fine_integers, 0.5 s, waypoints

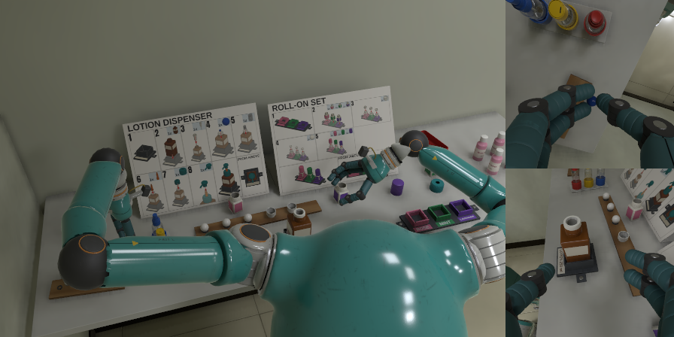R 423 -8 170, -12 82 -56, 99 16 1, 73, tips 0 -46 145, 12 45 147, -12 44 147. L 254 549 180, 2 1 -100, -85 -52 -2, 2, tips 0 15 145, 12 -3 145, -12 -5 146. Base. Camera -577 200 1058, 78 2 -63, 1 -100 -3
42310,-795,16989,-14775,-17443,-7953,7311,0,-4569,14510,1151,4456,14658,-1151,4448,14655,25411,54920,18043,-27232,15331,-207,245,0,1525,14490,1152,-318,14480,-1151,-541,14638,0,0,0

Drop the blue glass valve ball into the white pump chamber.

42321,-795,17003,-14776,-17443,-7958,7414,0,-4591,14510,1151,4492,14659,-1152,4485,14656,30763,35817,18605,-27300,15534,-211,0,0,1243,14374,1151,-330,14478,-1151,-173,14499,-5,15,1
